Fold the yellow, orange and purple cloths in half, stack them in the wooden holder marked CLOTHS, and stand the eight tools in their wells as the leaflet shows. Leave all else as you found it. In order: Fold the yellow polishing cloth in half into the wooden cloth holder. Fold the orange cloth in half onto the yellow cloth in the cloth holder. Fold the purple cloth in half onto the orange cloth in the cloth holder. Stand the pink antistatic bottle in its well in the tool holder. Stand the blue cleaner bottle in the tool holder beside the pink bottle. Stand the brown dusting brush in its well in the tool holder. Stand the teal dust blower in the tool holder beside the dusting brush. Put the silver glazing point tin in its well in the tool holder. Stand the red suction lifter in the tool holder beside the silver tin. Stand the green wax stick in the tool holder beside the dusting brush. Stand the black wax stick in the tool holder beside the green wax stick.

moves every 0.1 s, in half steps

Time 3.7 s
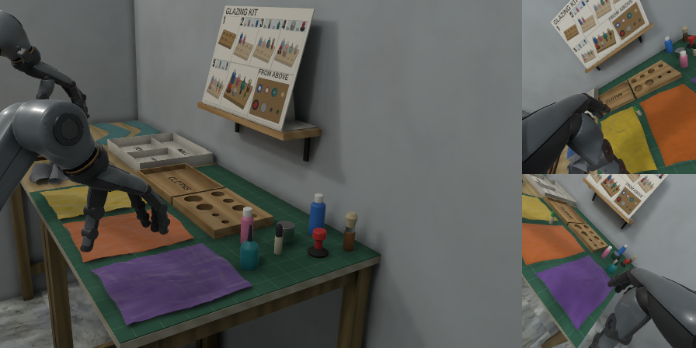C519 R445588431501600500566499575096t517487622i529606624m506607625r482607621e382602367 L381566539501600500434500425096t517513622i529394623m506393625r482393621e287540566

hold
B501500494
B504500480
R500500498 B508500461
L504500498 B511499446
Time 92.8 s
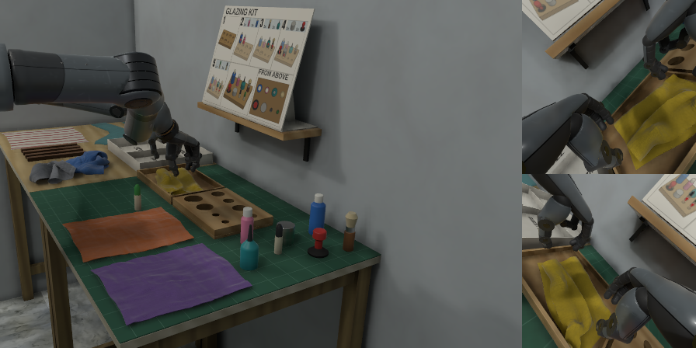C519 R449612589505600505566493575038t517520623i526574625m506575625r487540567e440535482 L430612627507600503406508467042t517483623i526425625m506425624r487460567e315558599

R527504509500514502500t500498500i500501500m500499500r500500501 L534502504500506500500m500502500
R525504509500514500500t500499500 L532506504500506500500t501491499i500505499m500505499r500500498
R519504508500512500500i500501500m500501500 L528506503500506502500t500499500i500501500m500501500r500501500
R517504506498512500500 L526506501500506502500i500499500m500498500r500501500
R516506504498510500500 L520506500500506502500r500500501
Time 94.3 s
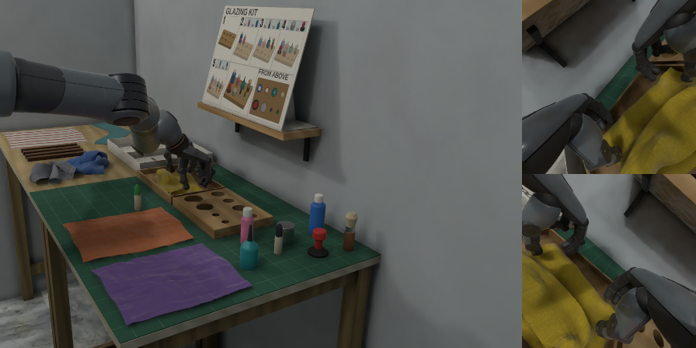C519 R457624591503600502580496560039t517519623i526575625m506575624r487540567e433546489 L441625627504600501403504476039t517481623i526425624m506425624r487460567e330563596

R500518498 L498518500
R500512498 L500510498
R500506500 L500508498
hold
hold
Lm500499501
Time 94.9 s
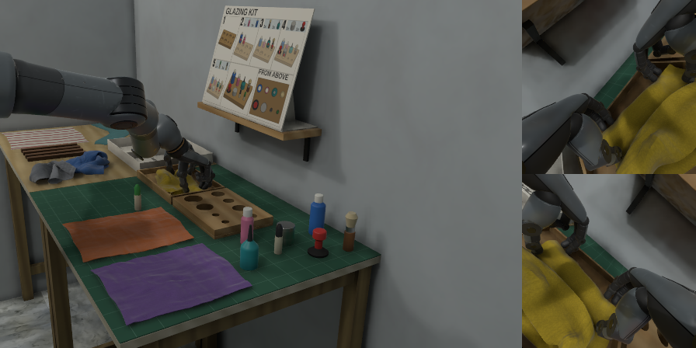C519 R457626591503600502580496560039t517519623i526575625m506575624r487540567e432548490 L441626627504600501403505476038t517481623i526425624m506426624r487460567e331564596

hold
hold
hold
R502502500
R504502500 Lm500498501
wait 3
Rt500505500i500495500m500496500 L498506500t500496500i500504500m500505500
L496504500
Rm500496500 Lt500496500i500504500m500506499
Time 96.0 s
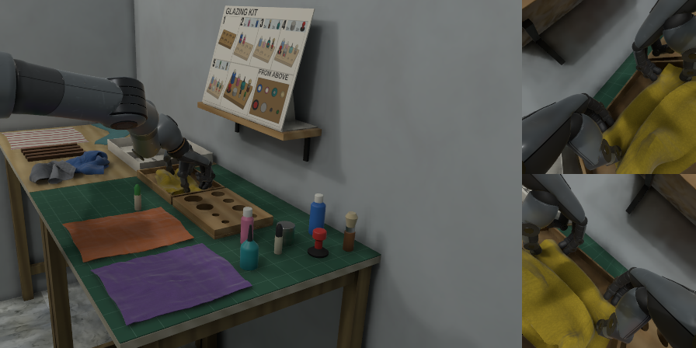C519 R458627591503600502580496560033t517522623i526571625m506572624r487540567e432548490 L440627627504600501403504476034t517479623i526428624m506429625r487460567e330564596

Rt500504500i500495500m500496500 Lt500496500i500504500m500506499
Rt500504500i500495500m500496500 Li500504500m500505500
Rt500504500m500496500 Lt500497500i500504500m500504500
Rt500504500i500495500m500496500 Lt500496500i500504500m500504500
Rt500504500i500495500m500496500 Li500504500m500505500
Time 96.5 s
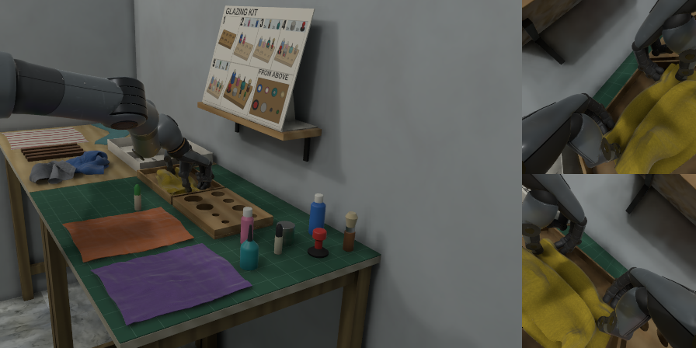C519 R458627591503600502580496560023t517526624i525565625m506566624r487540567e432548490 L440627627503600501403503476024t517475623i525434624m506436624r487460567e330564596

Rt500504500i500495500m500496500 Lt500496500i500504500
Rt500505500i500495500m500495500 Lt500496500i500504500m500505500
Rt500505500i500495500m500495500 Lt500496500i500504500m500505500
Rt500505500i500495500m500495500 Lt500496500i500504500m500505500
Rt500505500i499494500m500495500 Lt500495500i500504500m500505500
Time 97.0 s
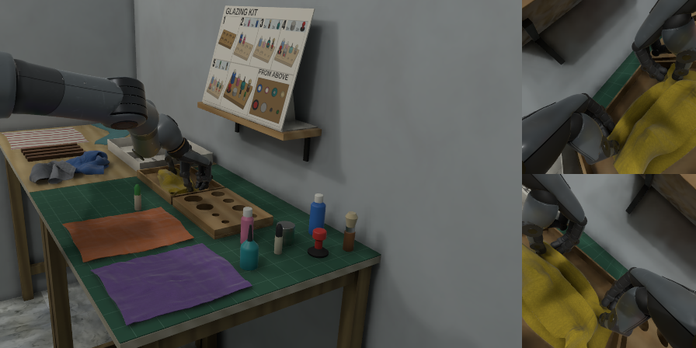C519 R458626591503600502580496560010t517532624i524558625m506560624r487540567e432548490 L440627627503600501403504476012t517470623i525439624m506444625r487460567e330564596

Rt500505500i499494500m500495500 Lt500495500i500504500m500505500
Rt500506500i499494500m500495500 Lt500495500i500505500m500505500
Rt500507500i499493499m500494500 Lt500495500i500505500m500506500
Rt500508499m500494499 Lt500494500i500505500m500505500
R500504500t500503499m500493499 Lt500493500i499506500
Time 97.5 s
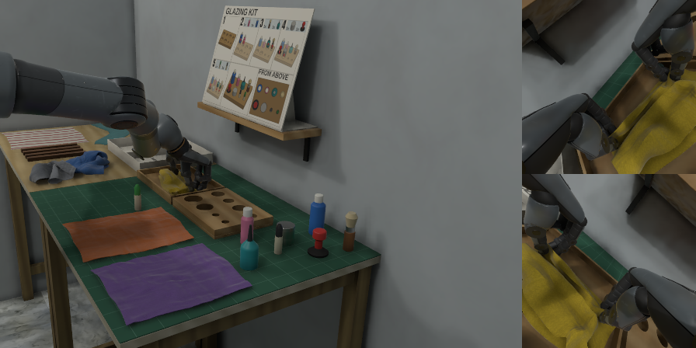C519 R458626591503600502580496560002t516535625i524552625m506554626r487540567e432548490 L440627627504600501403504476003t516466624i524445625m506449626r487460567e330564596

Rt500505499i500497499m500495499 Lt501496499i499506499
Rt502520493i499490496m500491495r500500498 L500504500t501494499m500504498
Rt504535485i499483493m500485491r500500497 Lt503479493i499510496m500511494r500500498
Rt506544476i498477489m500480487 Lt505465485i499517492m500517489r500500497
Rm500481488r500500497 Lt507456477i498522489m500522485
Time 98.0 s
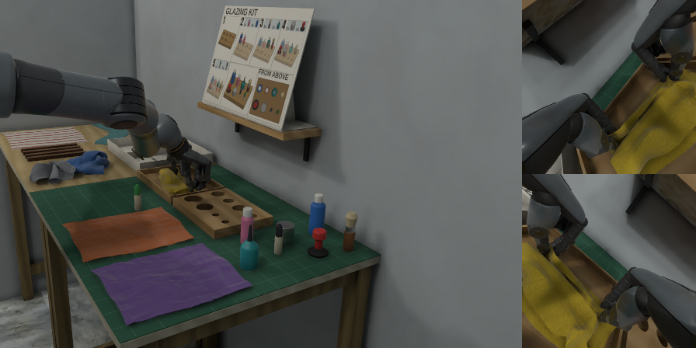C519 R457626591503600502580496560000t515536624i524552625m506551624r487540565e432548490 L440626627504600501403504476000t516465625i524448625m506450626r487460565e330564596

Rr500500497 Lr500500497
Rr500500497 Lr500500497
Rr500500497
R502504500t508541478r500500497 L502502502r500500497
R502502500 L500498502
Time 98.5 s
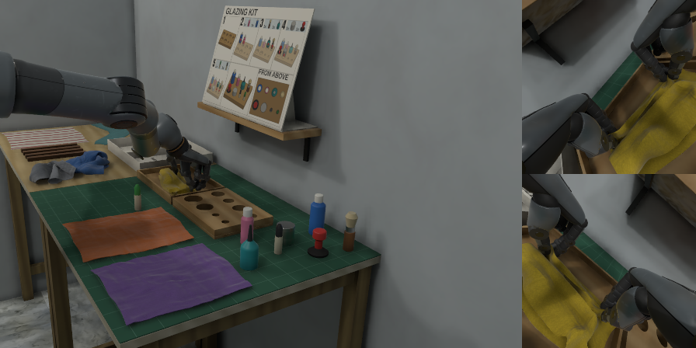C519 R457626591503600502580496560000t515538624i524552625m506551624r487540560e432547490 L440626627504600501403504476000t515464624i524448625m506450626r487460561e330564596

R502498498r500501497e504492500 L498492502r500500497
R500490498500498500500e506482499 L498486502r500499497
R498482498500496500500e509480495 L496478502500498498500
R496474500500496498500r500501499e509480493 L492472501
R494470497500496498500i498477489e511480491 L488470499500498498500r500499499
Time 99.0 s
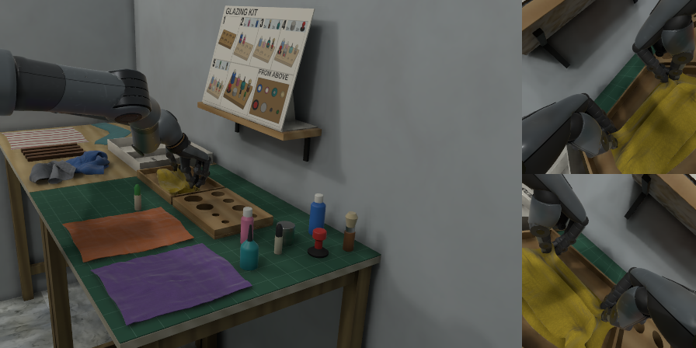C519 R457622591503600502579496562000t515538624i524551625m506551624r487542557e434543489 L439622627504600501403504475000t515464624i524448625m506449626r487459557e328562597

R494468497r500501499e511480489 L488466499500496498500
R492468499500496500500 L488468499r500498499
R492468499500496500500t508541478 L488468499500496500500
R492470497500496500500 L486468496
R490470497500496500500 L484470496500498500500
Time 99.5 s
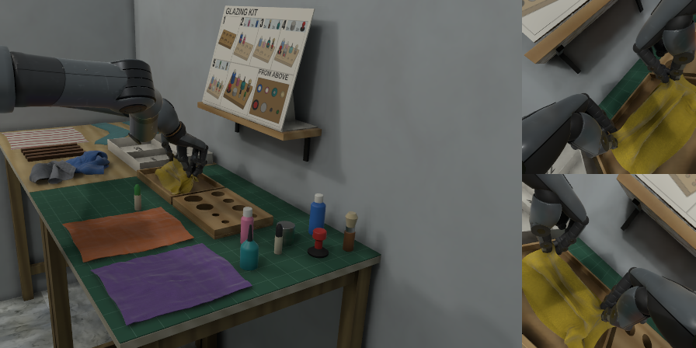C519 R455614591504600503576495565000t514538624i524551625m506551624r486543556e437538487 L436613626505600501404506472000t515464624i524448625m506449626r486457556e322559599

R488470497500496500500 L482470496500496500500
R489470495500496500500 L480470496500496502500
R487472494 L481472494500496500500
R487472494500496500500 L481472494500496500500e477478508
R485472494e507478493 L479472494500496500500
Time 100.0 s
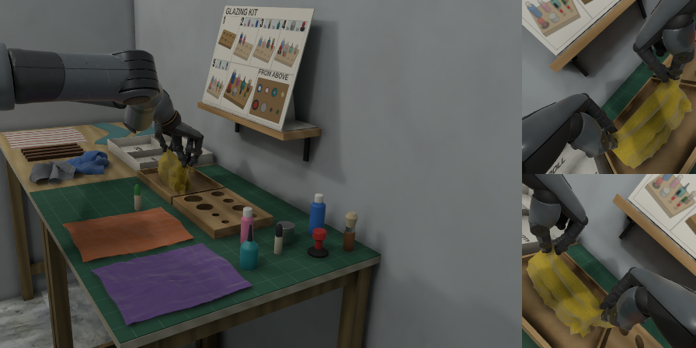C519 R451606590504600504574495567000t514538624i524551625m506551624r486543556e439534484 L431606624505600502405506468000t515464624i524448625m506449626r486457556e316555600

R485474494500496500500e505476494 L479472494500496500500e485488504
R485474494 L479474492e476486501
R485474492498498500500 L477476491500498502500e477478504
R483476492498498500500 L477474491500496500500
R483476492500496500500 L477476491
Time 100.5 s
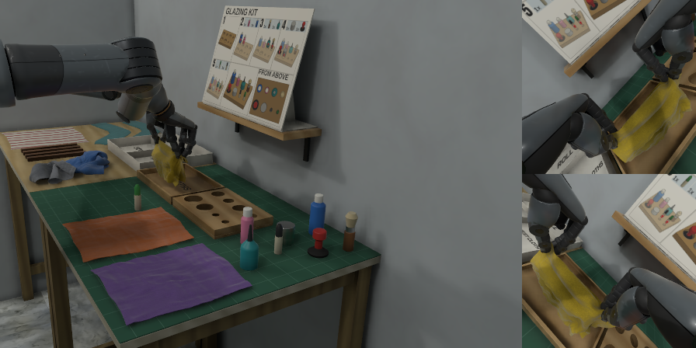C519 R446599588504600503572495569000t514538624i524551625m506551624r486543556e440528482 L425599622505600502406506465000t515464624i524448625m506449626r486457556e310550601

R481476490 L477478489500498500500
R479478488500498500500 L477478487500498502500
R481480488 L477480489500498502500
R481482490500498500500 L477482489500498500500
R485484490 L481486492500498500500
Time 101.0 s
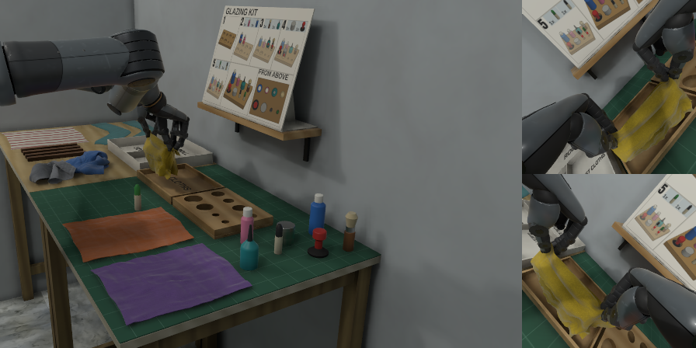C519 R441593586504600504570494571000t514538624i524551625m506551624r486543556e442524479 L419593619505600502407506463000t515464624i524448625m506449626r486457556e303545601

R489488493 L485490492
R491492495 L489494495
L494496497
R498498498 L498498500
hold
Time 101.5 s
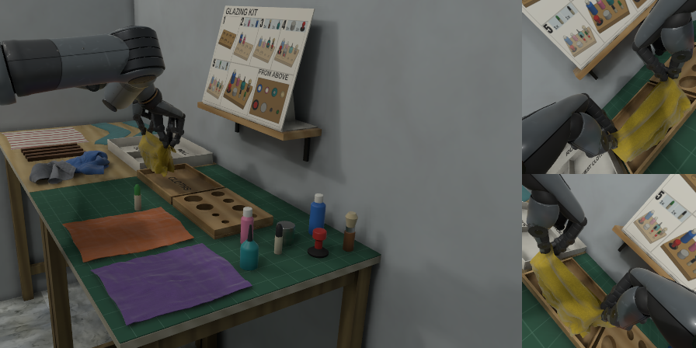C519 R439591584504600504570494571000t514538624i524551625m506551624r486543556e442523479 L416591617505600502407505463000t515464624i524448625m506449626r486457556e301543600

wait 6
R502504500 L500502502
R502506500 L500504502
R504508500 L502508502
R506512503 L506514503
R508518503 L508518505
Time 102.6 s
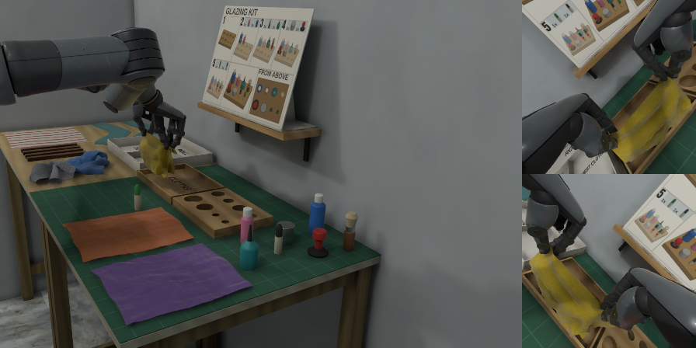C519 R439592585504600504570495571000t514538624i524551625m506551624r486543556e442524479 L417593618505600502407505463000t515464624i524448625m506449626r486457556e301544601

R509522505 L509522507
R511522507e495506509 L511524509
R513524508 L513524509
R517524510 L515524510
R517524510 L517524512
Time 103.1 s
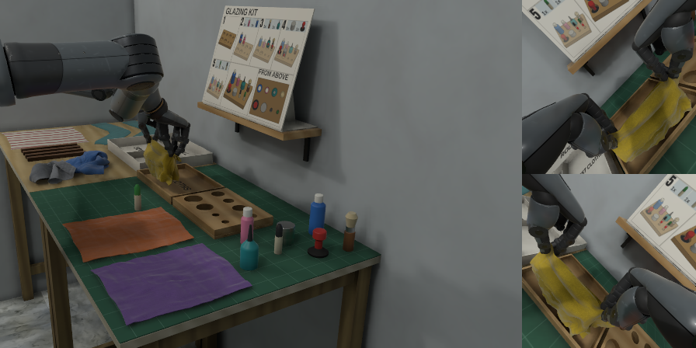C519 R443598587504600504570495571000t514538624i524551625m506551624r486543556e441527481 L420599620505600502407505463000t515464624i524448625m506449626r486457556e305549601

R519524510498498502500 L517524512
R519524510 L519522512
R521524512500500500500 L519522514500500502500
R521522512 L519522512
R521522512 L519522512
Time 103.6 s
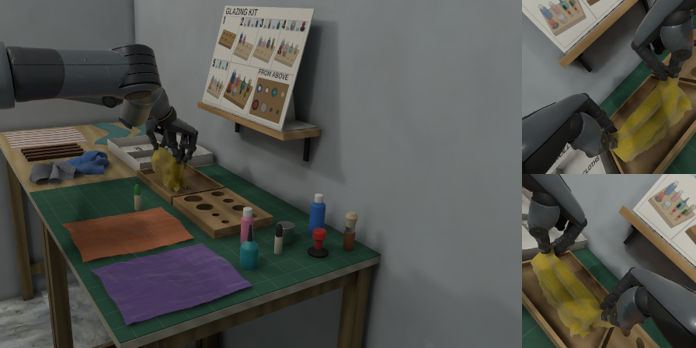C519 R447604590503600503570496572000t514538624i524551625m506551624r486543556e439532484 L425605623504600501407504463000t515464624i524448625m506449626r486457556e311554600

R521522512 L521520512
R521524512500500500500 L519520512
R521524512498500502500 L519522512500500502500
R521524512 L519522512
R519522512 L519522512
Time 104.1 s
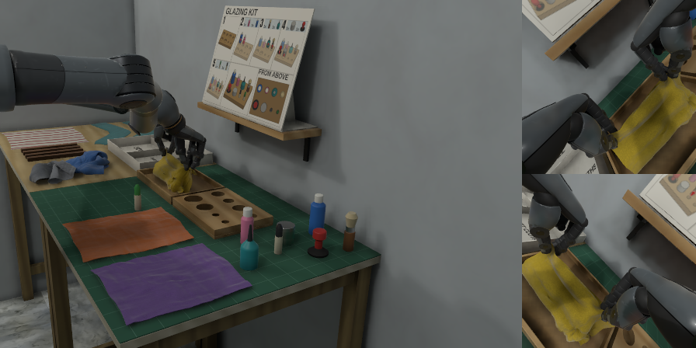C519 R453610594502600502570497572000t514538624i524551625m506551624r486543556e436537488 L431611627503600501407503463000t515464624i524448625m506449626r486457556e318557600

R517522510 L517522512500500502500
R519522510 L517520512
R519522510500500502500 L517520512500498502500
R519522512 L517522512500498504500
R519524512498500500500 L517522512500500504500
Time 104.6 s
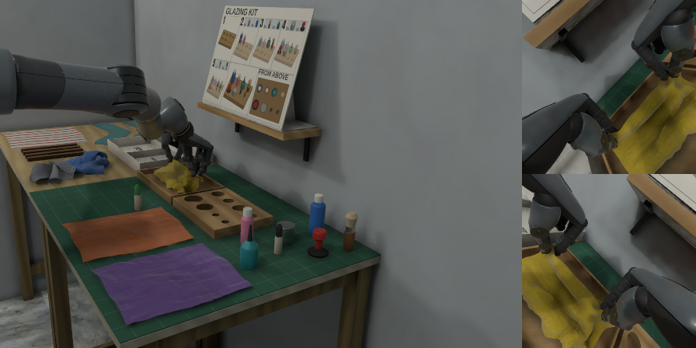C519 R458616597501600501570498572000t514538624i524551625m506551625r486543556e432543491 L435617630500600500407501462000t515464624i524448625m506449626r486457556e326560598

R519522512498500500500 L517522512500502504500
R517520510 L515518512
R515518508 L513516509500500502500
R513514508498500500500 L511514507500500504500
R509510505 L509510507
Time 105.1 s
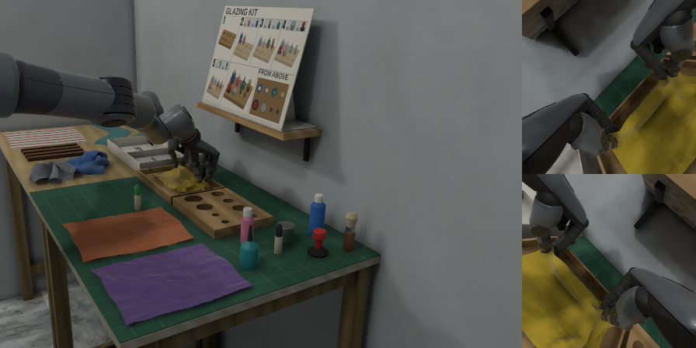C519 R462622600500600500569500572000t514538624i524551625m506551625r486543556e424549497 L439622633497600499407497463000t515464624i524448625m506449626r486457556e333562596

R506508503500502500500 L504508504
R504506502 L502504502500498500500
R502502500500500500500
L500500500500500500500
hold
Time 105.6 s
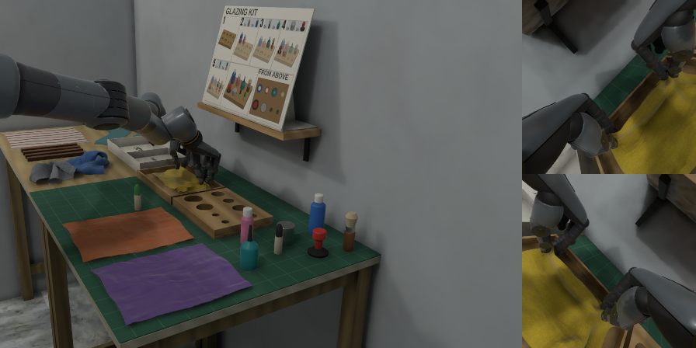C519 R463623600500600500570500572000t514538624i524551625m506551625r486543556e421551498 L440624633497600499407497463000t515464624i524448625m506449626r486457556e335562596

hold
R498500498 L496498498500500498500
R496500496502500496500 L492498495500500496500
R493500493504500496500 L491500495503500494500
R491500493504500496500e526484483 L489502495503500492500
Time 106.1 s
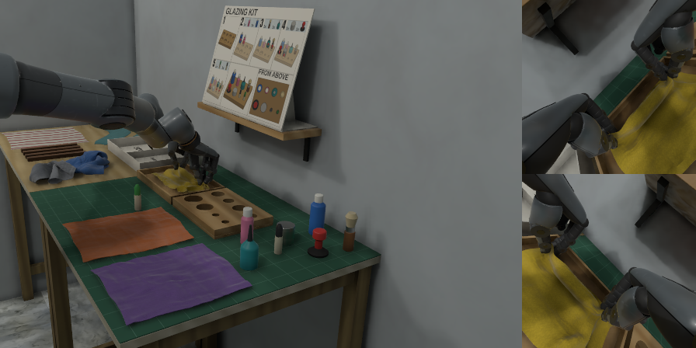C519 R462623600502600502570498572000t514538624i524551625m506551625r486543556e424550496 L439624633500600500407500462000t515464624i524448625m506449626r486457556e332563596

R491500493502500496500 L489502495503500494500
R493502493502500498500 L491502495503500494500
R494502495502500498500
hold
hold
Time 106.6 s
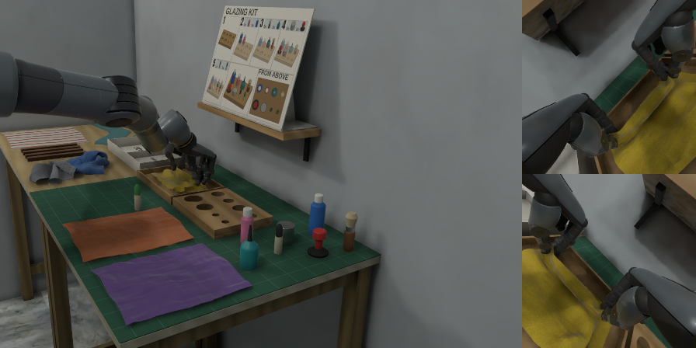C519 R460624599504600504569495572000t514538624i524551625m506551625r486543556e428548494 L438624632503600501407504462000t515464624i524448625m506449626r486457556e328564596

hold
Rt508540478 Lt507459478m500522486
Rt506529486i499488494m500490493r500499502 Lt505470486i499513494m500513491r500501503
Rt503505496i500504499m500506498r500499505 Lt503492496i500496499m500494497r500501505
Rt502488500i501516500m500516500r500500507 Lt502509499i501486500m500482500r500503507
Rt502484500i502517500m500517500r500500507 Lt501513500i502483500m500482499r500501506
Rt501481501i501515499m500514501r500499505 Lt501516501i501485499m500486499r500501505
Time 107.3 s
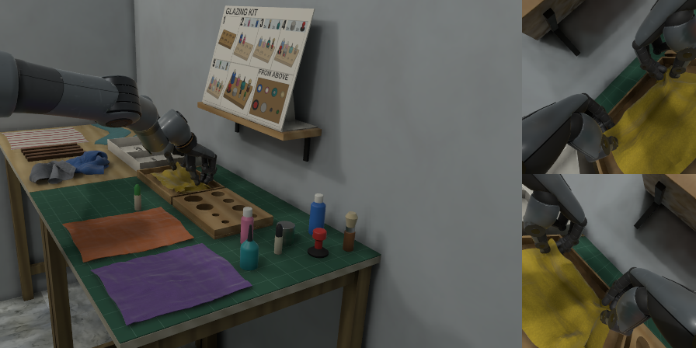C519 R460624599504600504570495572016t517532623i525564625m506564624r487542563e428548494 L438624632503600501407504462016t517468623i525436625m506435625r487459563e328564596

Rt500492501i501506500m500505501r500498504 Lt500508500i501494499m500495499r500501504
Rr500499502 Lt500502500
Rt500501500i500499500m500499500 Li500502500m500501500
Lm500501500
Rt500501500 Lt500496500i500499500
Lt500492499i500501500m500502500r500499498
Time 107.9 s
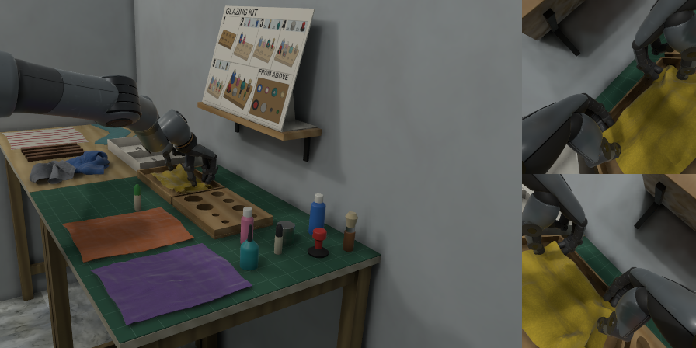C519 R460624599504600504570495572028t517524623i526569624m506569624r487540567e428548494 L438624632503600501407504462027t517474623i526430624m506431624r487460567e328564596

Lt501489498i500502500m500504499r500500497
Lt500492498
Lt500497500r500500497
R500494500 L500494498t499509502i500499501m500497501r500500502
R500486500 L498486500r500500503
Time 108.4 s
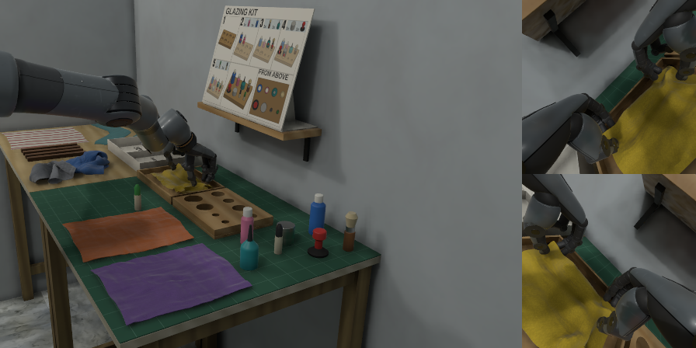C519 R460623599504600504569495572028t517524624i526569624m506569624r487540567e428547494 L438623632503600501407504463021t517470623i525432625m506433624r487460564e328564596

R500476498 L498476500500500498500
R500470496 L498468498
R501468492 L496468498502500498500e487482509
R497470492 L494470495
R495470489 L491472493500500498500
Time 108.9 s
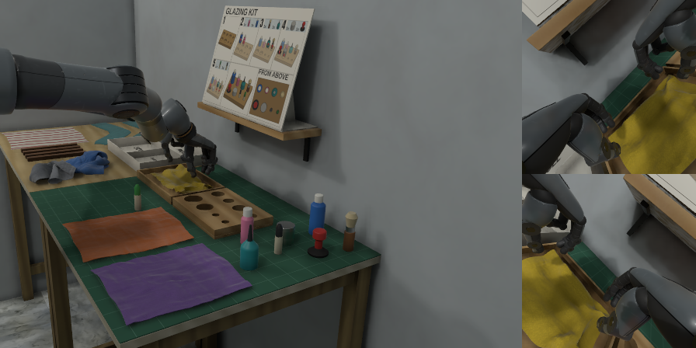C519 R460615597504600504569495572028t517524624i526569624m506569624r487540567e432542491 L437615631505600503407506463027t516475624i525431625m506431624r487460567e325560598

R494472485502500498500 L489472493500500496500
R490474479e525468475 L485474492
R489474477502500498500 L485474490500500498500
R492480481502500498500 L487482491500500498500
R493488487 L491490493
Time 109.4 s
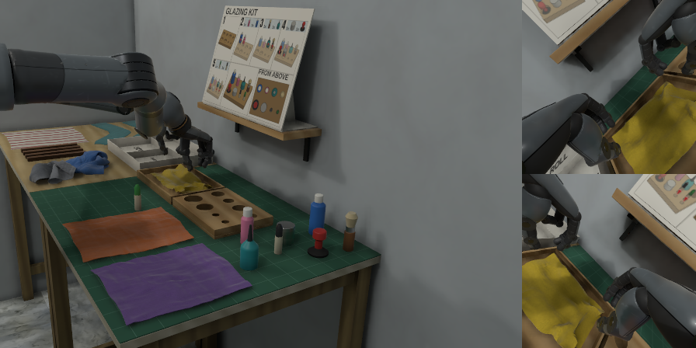C519 R458609592506600506569492572028t517524624i526569624m506569624r487540567e438535485 L433609629508600503408508463027t516475624i525431625m506431624r487460567e319558599

R496494496500500500500 L494494497
hold
hold
hold
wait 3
R498498498
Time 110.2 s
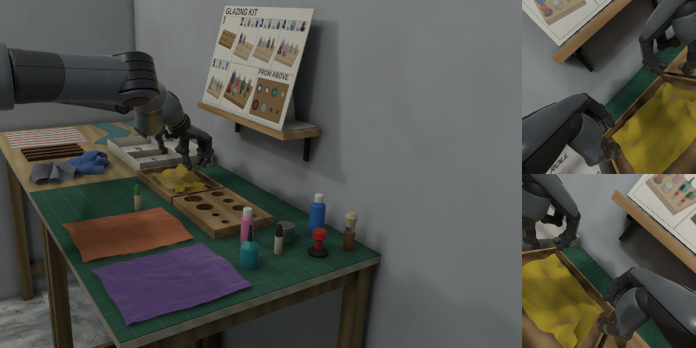C519 R457608592506600506569492572028t517524624i526569624m506569624r487540567e439535484 L433609628508600503408508463027t516475624i525431625m506431624r487460567e318557600

hold
hold
R500500500
hold
Re502516496
Re505542489
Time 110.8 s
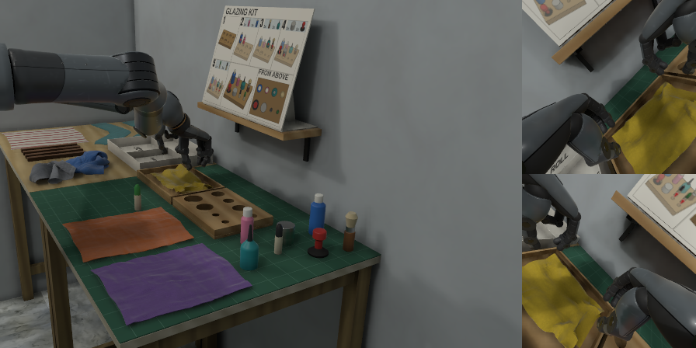C519 R457608592506600506569492572028t517524624i526569624m506569624r487540567e439536484 L433609628508600503408508463027t516475624i525431625m506431624r487460567e318557600

R500500500e502562482
Re498568486
Re491570489
Re485570490
R500498500e479566494 L500498500500500498500
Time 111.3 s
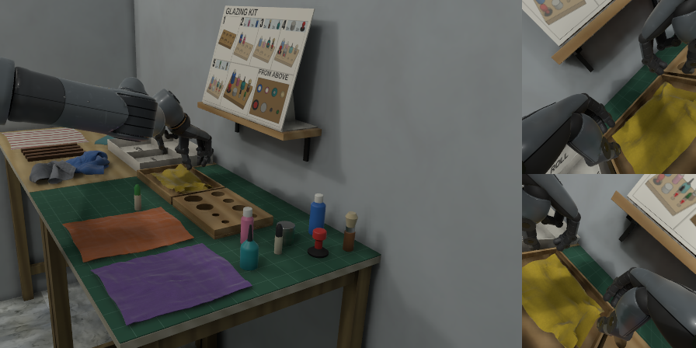C519 R457608592506600506569492572028t517524624i526569624m506569624r487540567e438554480 L433609628508600503408508463027t516475624i525431625m506431624r487460567e318557600

Re474564497
Re468562502 L500500500
R500500500e461558506
Rt500495500i500505500m500504500e465544504 L500500498t500503500i500497500m500497500
R497498494t500490500i501510500m500510500 L499498494t500509500i501492500m500492500
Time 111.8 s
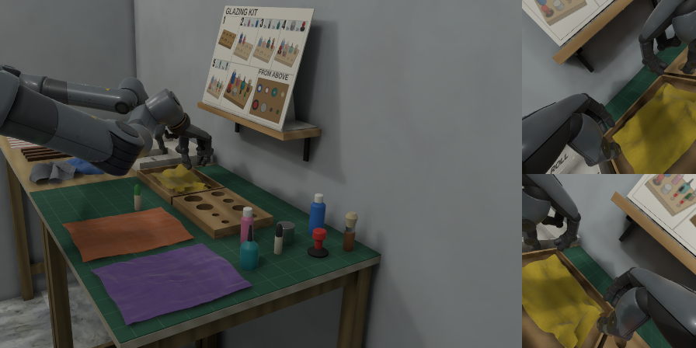C519 R457608592505600506569492572029t517524624i526570624m506570624r487540567e429569481 L433609628508600503408509463028t516475624i526431625m506430624r487460567e318557600

R496496485t500487500i501513500m500513500e508506485 L495496487t500514500i501487500m500487500
R495492475i501509500e517504476 L492492477
R490490465e511516469 L492488467500500502500
R485486454500500502500e508524461 L489484456
R484484444 L486482446500500502500
